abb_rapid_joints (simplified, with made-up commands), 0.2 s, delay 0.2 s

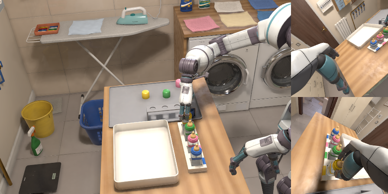R joints 25 55 -22 121 66 -69 -10, 538 -251 124, -1 -1 -100, 67 75 -1, 42, tips 21 26 153, 29 90 154, 5 88 154. L joints 58 72 -34 117 81 -72 8, 599 353 352, 1 0 -100, -87 50 0, 119, tips 21 14 152, 30 -130 154, 6 -130 154. Torso joints 556. Base. Camera 1194 942 1268, -27 -75 -60, -92 38 -6
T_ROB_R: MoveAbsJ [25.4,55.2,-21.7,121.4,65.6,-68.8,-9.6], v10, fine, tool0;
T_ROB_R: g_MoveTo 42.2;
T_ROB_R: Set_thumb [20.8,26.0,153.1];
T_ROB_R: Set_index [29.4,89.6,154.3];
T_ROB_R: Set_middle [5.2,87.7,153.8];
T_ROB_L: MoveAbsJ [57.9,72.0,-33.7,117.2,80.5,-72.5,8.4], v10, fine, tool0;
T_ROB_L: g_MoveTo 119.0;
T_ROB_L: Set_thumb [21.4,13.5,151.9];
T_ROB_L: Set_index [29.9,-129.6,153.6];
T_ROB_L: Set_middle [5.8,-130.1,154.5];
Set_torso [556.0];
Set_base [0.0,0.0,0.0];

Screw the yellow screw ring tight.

T_ROB_R: MoveAbsJ [20.9,45.6,-20.2,130.4,28.0,-85.7,38.5], v200, fine, tool0;
T_ROB_R: g_MoveTo 27.4;
T_ROB_R: Set_thumb [23.1,43.3,150.0];
T_ROB_R: Set_index [29.1,76.6,151.7];
T_ROB_R: Set_middle [5.5,83.6,152.9];
T_ROB_L: MoveAbsJ [57.9,71.9,-33.8,117.0,80.4,-72.6,8.3], v10, fine, tool0;
